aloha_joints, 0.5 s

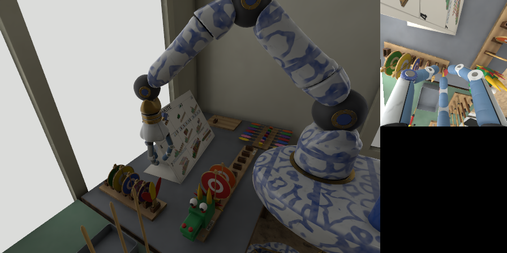R joints -12 38 14 95 -15 48 -135, 522 179 182, 1 -4 -100, -98 20 -2, 21, tips 0 -19 146, 16 9 147, -16 9 147. Torso joints 574. Base. Camera 114 580 592, 50 -73 -46, -84 -54 -4
[-0.216, 0.672, 0.241, 1.664, -0.259, 0.842, -2.355, 0.15, 0.000, -0.019, 0.146, 0.016, 0.009, 0.147, -0.016, 0.009, 0.147, 0.574, 0.000, 0.000, 0.000]

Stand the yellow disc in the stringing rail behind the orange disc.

[-0.340, 0.978, 0.237, 1.102, -0.389, 1.076, -2.477, 0.15, 0.000, -0.018, 0.146, 0.016, 0.009, 0.146, -0.016, 0.009, 0.147, 0.574, 0.000, 0.000, 0.000]
